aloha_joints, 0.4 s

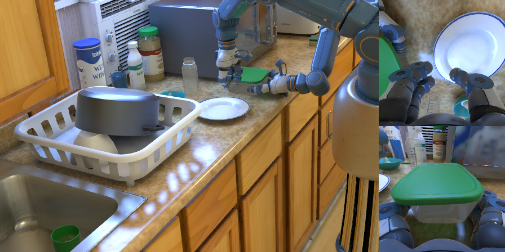R joints 41 85 24 118 -28 -88 38, 521 -143 28, 99 -1 -14, -1 -100 0, 92, tips 0 -57 116, 15 59 117, -15 56 117. L joints -9 64 12 73 -38 55 -50, 564 9 93, 0 0 -100, -2 100 0, 26, tips 0 25 116, 15 -24 118, -15 -23 118. Torso joints 340. Camera -272 1563 771, 49 -76 -43, -86 -51 -8
[-0.149, 1.125, 0.207, 1.266, -0.656, 0.963, -0.866, 0.22, 0.000, 0.025, 0.116, 0.015, -0.024, 0.118, -0.015, -0.023, 0.118, 0.717, 1.475, 0.420, 2.053, -0.496, -1.542, 0.670, 0.80, 0.000, -0.057, 0.116, 0.015, 0.059, 0.117, -0.015, 0.056, 0.117, 0.340]

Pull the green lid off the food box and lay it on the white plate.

[-0.149, 1.125, 0.207, 1.266, -0.656, 0.963, -0.866, 0.08, 0.000, 0.015, 0.116, 0.015, -0.015, 0.118, -0.015, -0.015, 0.118, 0.717, 1.475, 0.419, 2.053, -0.497, -1.542, 0.670, 0.67, 0.000, -0.027, 0.113, 0.015, 0.033, 0.117, -0.015, 0.032, 0.116, 0.340]
